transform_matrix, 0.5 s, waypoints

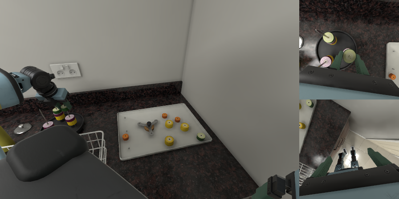R 261 -111 276, 18 0 -98, 0 -100 0, 110. L 269 704 151, 29 22 -93, 60 -80 0, 37. Base. Head 35 34. Camera 76 50 554, 68 47 -56, 57 -82 0
right matrix: 0.984 -0.001 0.177 0.261 0.000 -1.000 -0.003 -0.111 0.177 0.003 -0.984 0.276; gripper: 0.110
left matrix: 0.748 0.596 0.291 0.269 0.555 -0.803 0.217 0.704 0.363 -0.001 -0.932 0.151; gripper: 0.037
base: 0.000 0.000 0.000
head: 0.609 0.595

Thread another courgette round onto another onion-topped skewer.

right matrix: 0.984 -0.001 0.176 0.261 0.000 -1.000 -0.003 -0.111 0.176 0.003 -0.984 0.276
left matrix: 0.746 0.597 0.295 0.269 0.559 -0.802 0.210 0.704 0.362 0.008 -0.932 0.097; gripper: 0.000
head: 0.608 0.595
